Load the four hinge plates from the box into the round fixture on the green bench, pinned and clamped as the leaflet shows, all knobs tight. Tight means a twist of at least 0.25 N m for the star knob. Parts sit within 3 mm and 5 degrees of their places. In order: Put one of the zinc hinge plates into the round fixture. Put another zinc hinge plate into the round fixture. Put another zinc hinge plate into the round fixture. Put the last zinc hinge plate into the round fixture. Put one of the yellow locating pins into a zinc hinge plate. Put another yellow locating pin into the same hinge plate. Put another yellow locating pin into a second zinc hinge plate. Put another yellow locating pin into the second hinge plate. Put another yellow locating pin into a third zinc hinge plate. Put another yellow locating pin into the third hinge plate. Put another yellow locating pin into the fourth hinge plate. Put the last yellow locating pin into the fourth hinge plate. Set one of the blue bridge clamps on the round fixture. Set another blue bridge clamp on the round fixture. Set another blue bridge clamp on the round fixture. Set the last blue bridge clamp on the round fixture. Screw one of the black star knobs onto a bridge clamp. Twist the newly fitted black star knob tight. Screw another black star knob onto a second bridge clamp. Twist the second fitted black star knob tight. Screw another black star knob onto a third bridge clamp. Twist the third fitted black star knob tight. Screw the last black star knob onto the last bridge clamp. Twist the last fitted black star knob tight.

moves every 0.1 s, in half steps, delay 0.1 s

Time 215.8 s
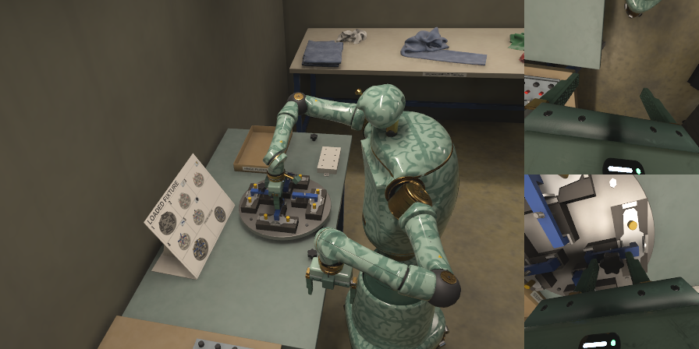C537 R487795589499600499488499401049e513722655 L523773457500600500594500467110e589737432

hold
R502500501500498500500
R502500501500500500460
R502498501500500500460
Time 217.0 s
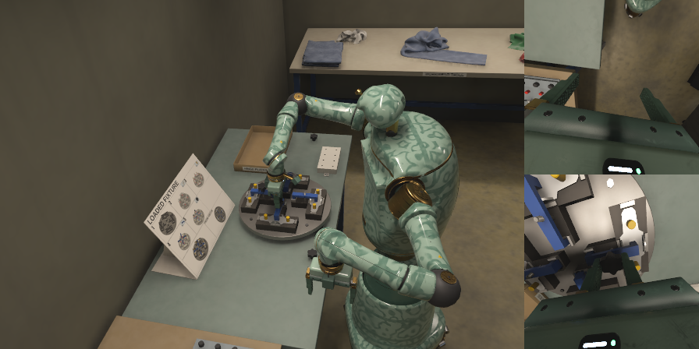C537 R487795589499600500465500406035e513723654 L524773457500600500594500467110e589737432

R502498501500610500500
R502498501498610501500
R502498501499610502500
R502498501499612502500
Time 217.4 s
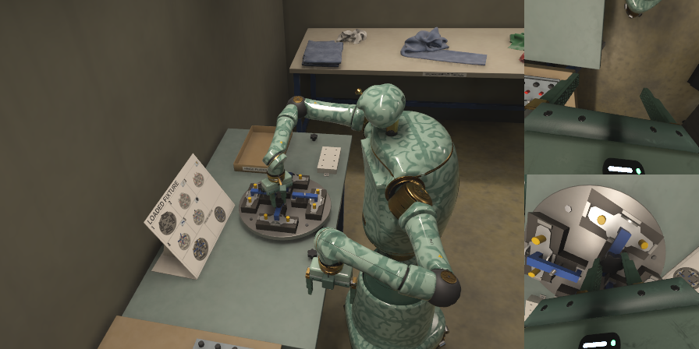C537 R487795589499600500408499462035e513727655 L523773457500600500594500467110e589737432

R502498501499612502500
R502498501499612502500
R502498501499610502500
R504498501499610502500
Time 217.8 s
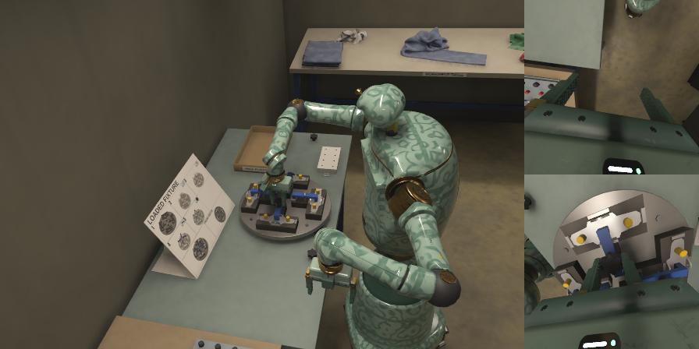C537 R487795589500600500410500543035e513731656 L523773457500600500594500467110e589737432

R504498501499610502500
R504498501499610502500
R504498501500612500500
R504498499500612500500
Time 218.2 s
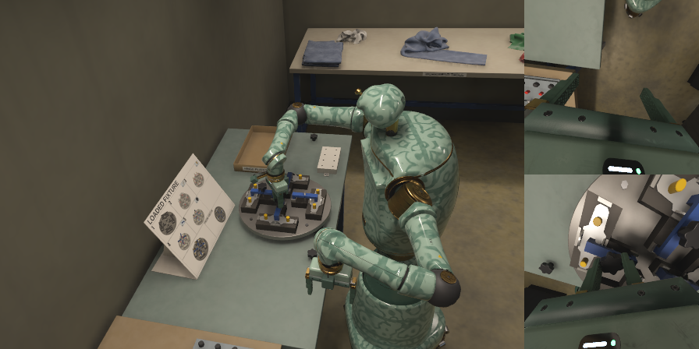C537 R487795589500600500470500596035e513735657 L523773457500600500594500467110e589737432

R504498499500612500500
R504498499500610500500
R504498499500610500500
R504498499500610500500
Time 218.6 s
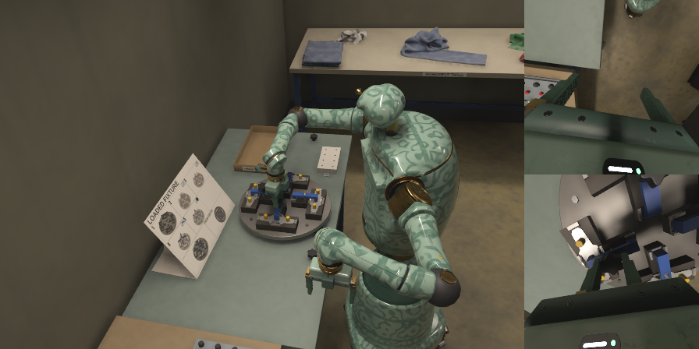C537 R487795589499600499551501586035e513740657 L523773457500600500594500467110e589737432

R504498499500610500500
R504498499500610500500
R503498497500610500500e502534492
R503498497500602500500
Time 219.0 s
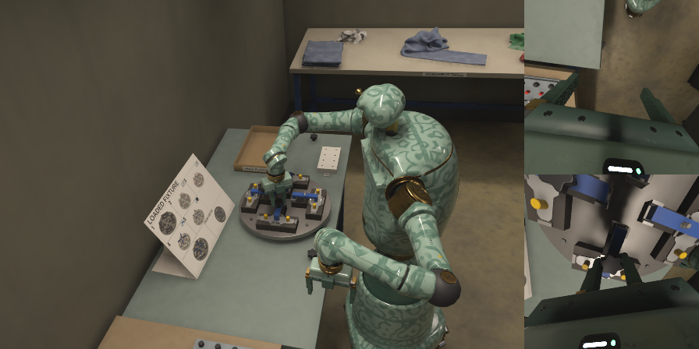C537 R487795589499600499598501520035e514746657 L523773457500600500594500467110e589737432

R503498497500586500500
R503498497500552500500
hold
hold
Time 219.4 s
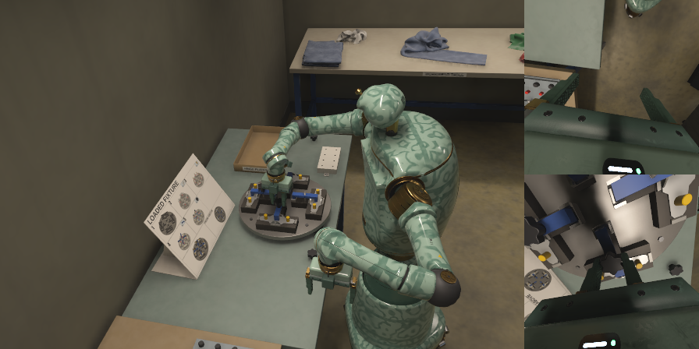C537 R487795589499600500592501460035e514751656 L523773457500600500594500467110e589737432

hold
R502498499500498500514
hold
hold
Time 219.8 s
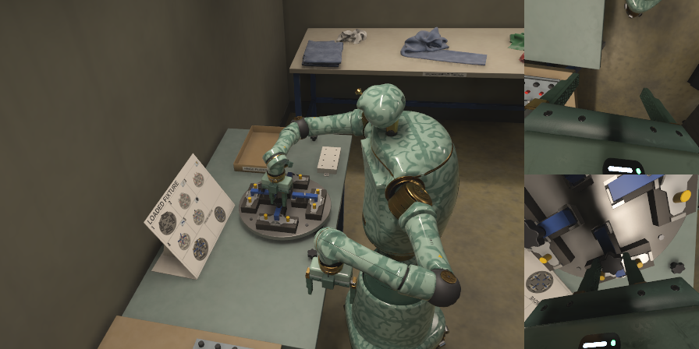C537 R487795589499600500591501459049e514751656 L523773457500600500594500467110e589737432

hold
R500500500500480500500
R500500500500446500500
R502498501500416500500
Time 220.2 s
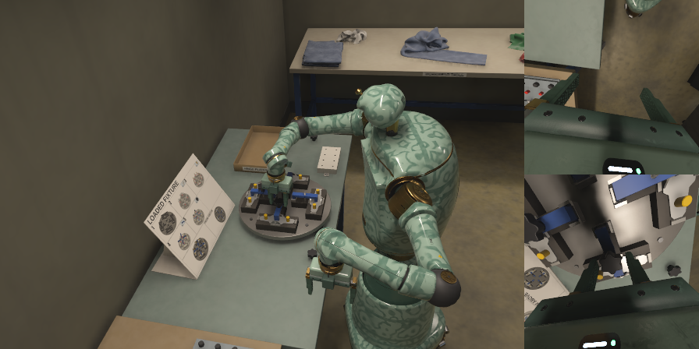C537 R487795589499600500595501470049e514751656 L523773457500600500594500467110e589737432

R502498501500398500500
R502500501500390500500
R500500500500390500500
R500498500500390500500
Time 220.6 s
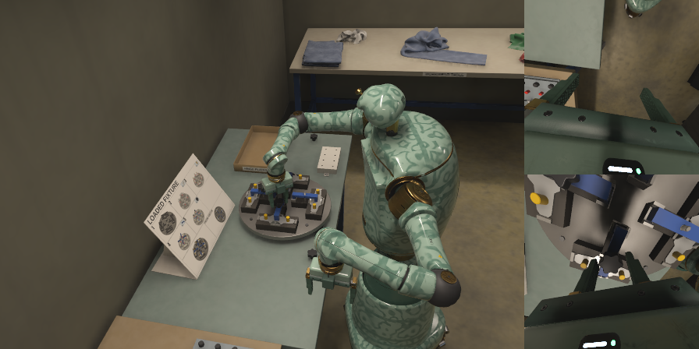C537 R487795589499600500590501544049e514745657 L523773457500600500594500467110e589737432

R502498501500390500500
R502498501500390500500
R502498501500390500500
R500498500500388500500
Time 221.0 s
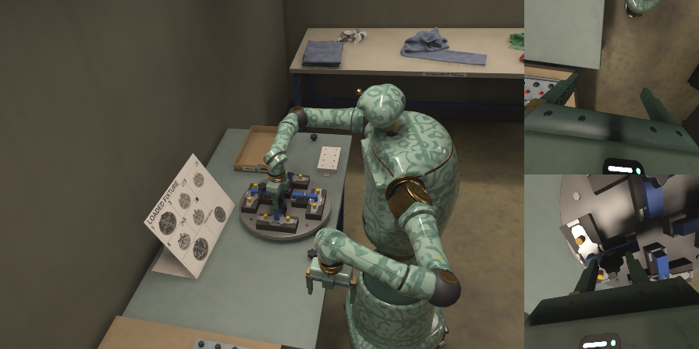C537 R487795589499600500528500596049e513739657 L524773457500600500594500467110e589737432

R500498500500388500500
R499498502500390500500
R502498501500390500500
R502498501500390500500
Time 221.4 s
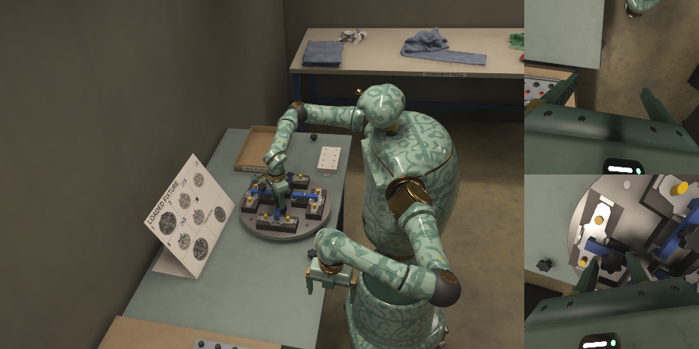C537 R487795589499600500448500585049e513734657 L523773457500600500594500467110e589737432

R500500500500388500500
R500500500500390500500
R500498500500390500500e501488498
R502498501500388500500
